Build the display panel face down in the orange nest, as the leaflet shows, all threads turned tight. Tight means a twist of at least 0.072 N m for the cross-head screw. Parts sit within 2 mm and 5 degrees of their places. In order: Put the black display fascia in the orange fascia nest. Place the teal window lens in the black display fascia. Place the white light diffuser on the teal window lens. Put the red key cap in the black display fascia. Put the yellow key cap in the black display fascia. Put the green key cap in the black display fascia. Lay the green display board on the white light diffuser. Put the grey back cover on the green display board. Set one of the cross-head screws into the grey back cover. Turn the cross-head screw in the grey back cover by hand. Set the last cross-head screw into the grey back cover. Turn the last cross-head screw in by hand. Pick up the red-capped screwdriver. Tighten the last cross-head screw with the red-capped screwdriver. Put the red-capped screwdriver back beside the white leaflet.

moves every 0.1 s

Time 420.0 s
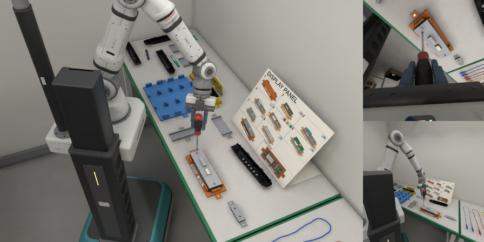C546 R517737477491591459598501481033e463611507

hold
R500500500
hold
R500504500
R501508501500501499500
R501508501
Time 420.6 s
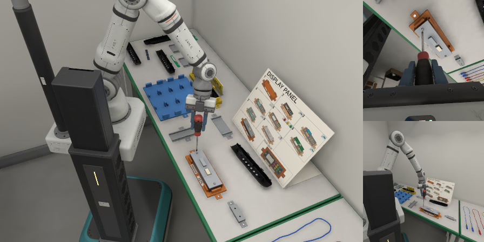C546 R517738477491591459598501481033e465612506

R500506501
R500504500
R500503500
R500503500
R500503500500502500500
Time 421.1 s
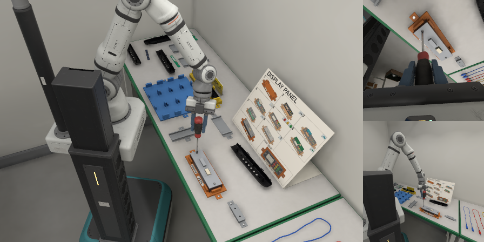C546 R517740478491591459598500480033e467612506

R500503500500510500500
R500504500500518500500
R500504500500523500500
R499503500501524500500
R499503499501525500500
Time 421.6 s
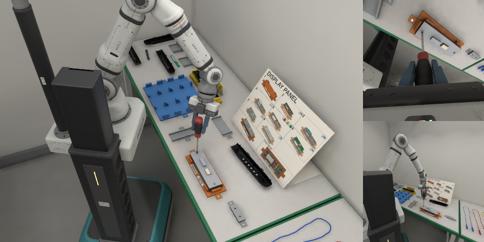C546 R517741478480591463588500453033e471615505

R499503499500525500500
R499503500500525500500
R499503500500525500500
R499503500500525500500
R499503500500524500500
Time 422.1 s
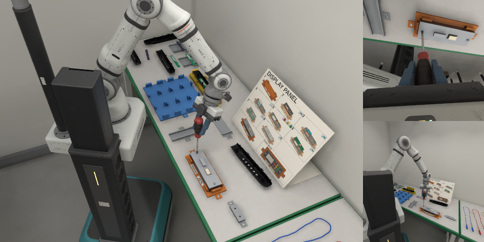C546 R517741478467591475561501421033e476617502

R499503500500516500500
R499502500
R499499500500498500500
R499496500500493500500
R499491500500493500500
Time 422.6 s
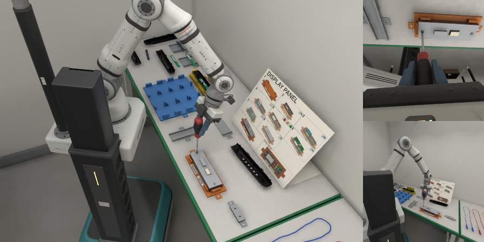C546 R517740477465591478554501416033e476618501

R500489501500496500500
R500492501500498500500
hold
hold
hold
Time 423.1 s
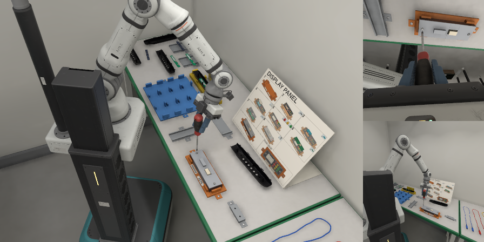C546 R517737478466591477558501418033e474616502

R506498491500497499500
R513495481500493498500
R522491465500487497500
R529488453500482496500
R529491443499478498500
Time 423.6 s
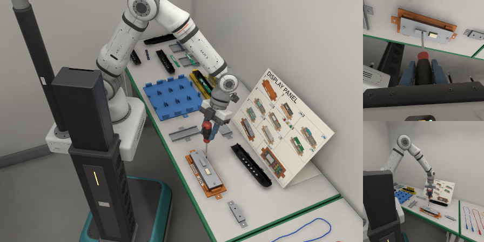C546 R526733462475593471573498432033e474617498

R524496440498477500500
R517504444498479503500
R511509453499482504500
R505511470499488503500
R502509486
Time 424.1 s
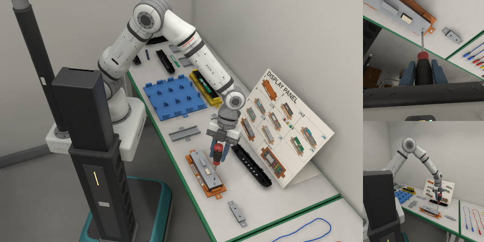C546 R533737440481591463590501456033e479622488

R501505497
R500502500
hold
hold
R500502500500498500500
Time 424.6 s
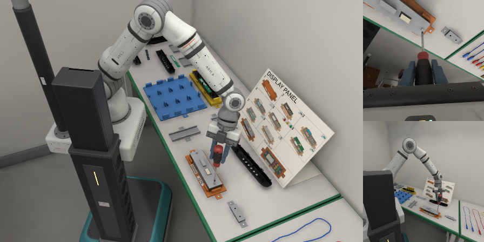C546 R533737439481591463590501456033e480622488

R500505500500496500500
R500506500
R499505501
R500504501
R500503500
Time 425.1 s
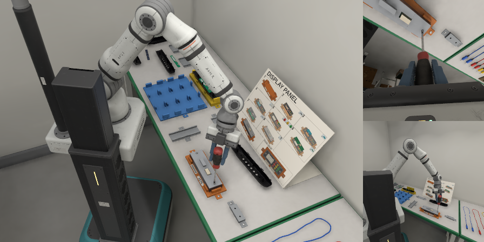C546 R533740439483591462591501459033e481623487

R500503500
R500503500500502500500
R500503500500509500500
R500503500501518500500
R499503500501523500500
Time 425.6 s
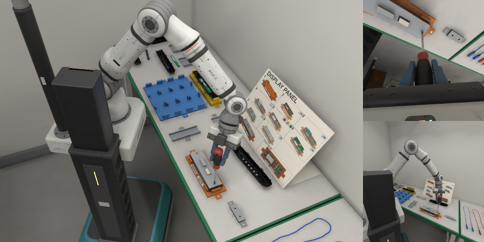C546 R533741439477591466583501445033e482624486

R499503500500525500500
R499502500500525500500
R499502500500525500500
R499502500500525500500
R499502500500525500500
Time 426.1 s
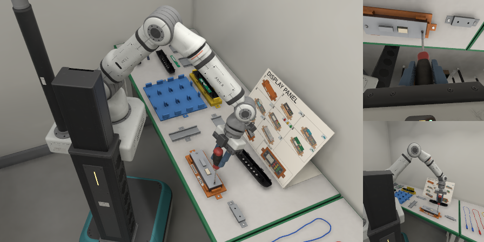C546 R533741439465591479553501415033e487629482

R499502500500525500500
R499502500500523500500
R499502500500516500500
hold
R499499501499498501500
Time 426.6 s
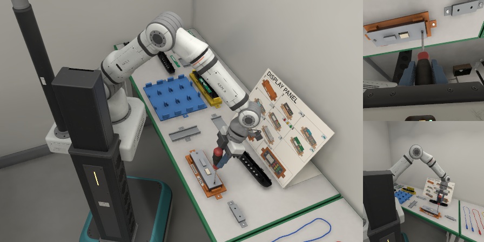C546 R533741439461591488530501405033e489632479

R499495500500492501500
R500491500500492500500
R500488500
R500492500500498500500
hold
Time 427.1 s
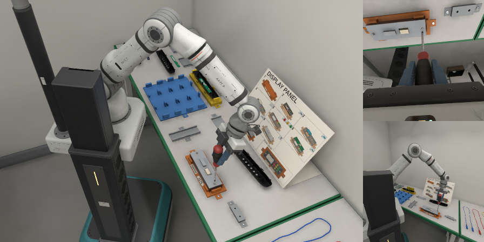C546 R533737439462591485539501408033e487630481

hold
R505496502502500497500
R511492505505500494500
R521485508509500489500
R528479510512499485500
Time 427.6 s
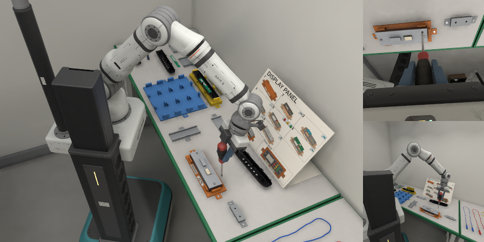C546 R539733442472596493539505408033e485628481

R535472510514498482500
R537467510514497479500
R540462508513496478500
R540458507511496477500
R542458506511495475500
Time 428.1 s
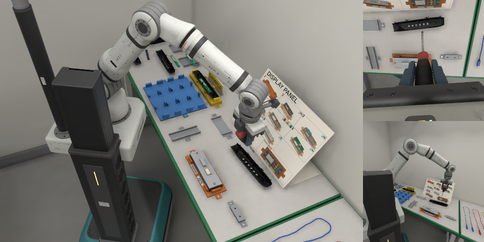C546 R558715446508599514548509413033e479624480

R544462505511495474500
R550475502512494472500
R555488498513494471500
R558497492512495470500
R558499484511498468500
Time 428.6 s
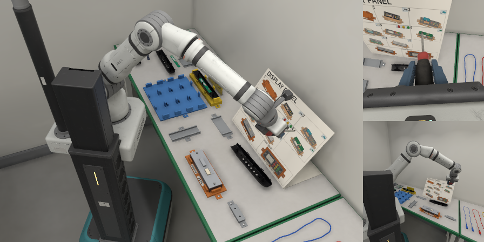C546 R585706445550579536559500419033e481628474

R555499475508501467500
R551500466505505468500
R541508464503507474500
R530520467503507481500
R518537477503506490500
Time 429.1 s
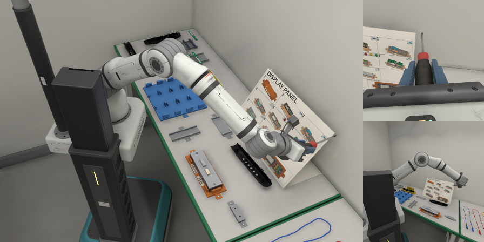C546 R606710430581546536548482414033e490644461

R509551486504504497500
R503559492505503501500
R500562494505503503500
R498563496505503503500
R496562498505502503500
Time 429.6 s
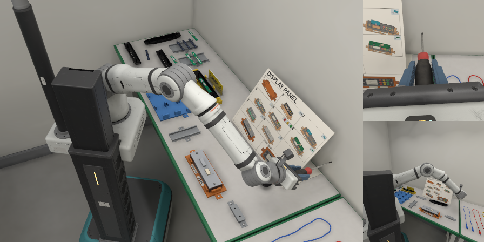C546 R607740426582545535544491410033e497661454

R494561499505502503500
R493560500505503504500
R493557501504503503500
R494552501503502502500
R496542501
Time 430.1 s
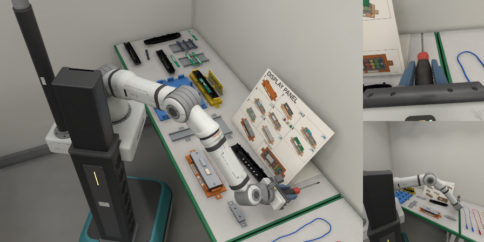C546 R604769426581546536540499409033e502679449

R498533501501500501500
R499523501500500501500
R500516500
R500509500
R500505500
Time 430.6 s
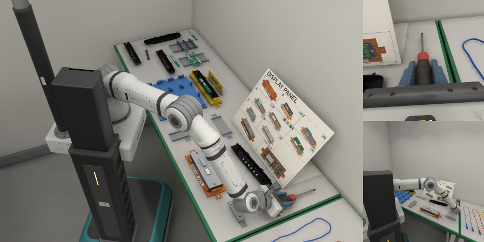C546 R604779426581547536540500409033e503688448

hold
R500500500500500500515
hold
hold
hold
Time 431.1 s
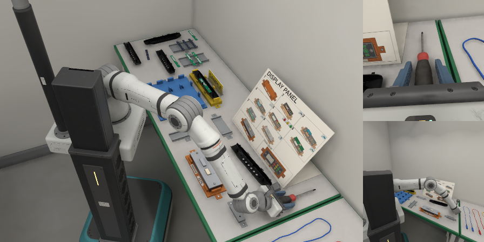C546 R604779426581547536540500409048e503688447

hold
hold
hold
R500497500
R500493500
R499483501
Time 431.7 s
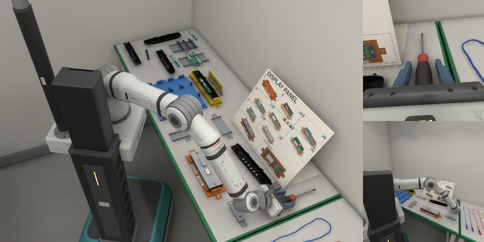C546 R604778426581547536540500408048e503687448

R498473502500500500503
R494461504
R488454506
R483449508
R482451509
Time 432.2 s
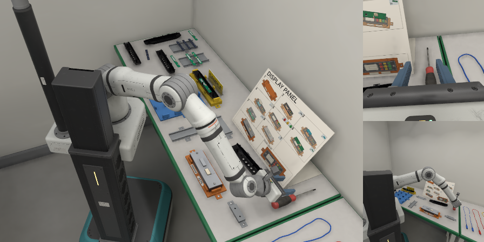C546 R598756429581547535540500408051e499668451

R485461508
R490474506
R495488503
hold
hold
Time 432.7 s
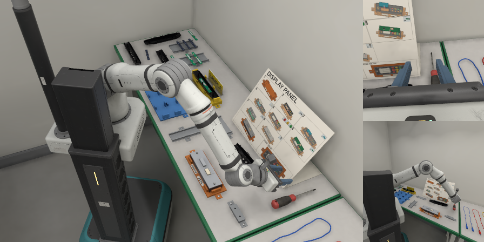C546 R595747431581547535540500408051e494656454

hold
hold
hold
hold
hold
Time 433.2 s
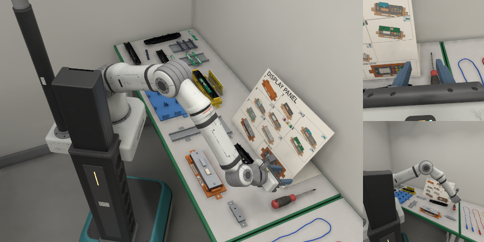C546 R595747431581547536540500409051e494657453

hold
hold
hold
hold
hold
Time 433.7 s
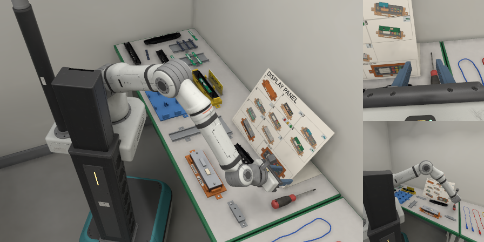C546 R595747431581547536540500409051e494657453

done
